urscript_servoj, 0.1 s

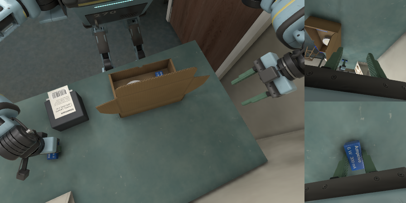R joints 135 53 -111 83 -82 79 -140, 584 -380 14, 1 0 -100, -20 -98 0, 33. L joints 140 40 -89 56 -54 95 -66, 630 271 239, -1 -54 -84, 100 0 -1, 60. Torso joints 309. Base. Camera 741 -73 738, -30 14 -94, 30 95 5
servoj([2.3485, 0.9194, -1.9302, 1.4528, -1.4298, 1.3736, -2.4442]) # right
rq_move(178) # right
servoj([2.4493, 0.6954, -1.5581, 0.9858, -0.9442, 1.6663, -1.1558]) # left
rq_move(115) # left
set_torso([0.309])
set_base([0.000, 0.000, 0.0000])

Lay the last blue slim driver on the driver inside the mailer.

servoj([2.3909, 0.9281, -1.9085, 1.4652, -1.4162, 1.4308, -2.4489]) # right
rq_move(190) # right
servoj([2.4498, 0.6980, -1.5578, 0.9896, -0.9439, 1.6657, -1.1547]) # left
